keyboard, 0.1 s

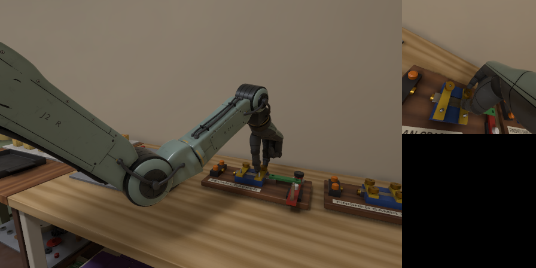R 202 291 748, 0 100 1, 66 -1 75, 18, tips 20 32 149, 21 85 151, 8 53 89, -13 49 80. Base. Camera 362, 0 24 97, 100 0 0

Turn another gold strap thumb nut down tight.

> d5 w7 x2
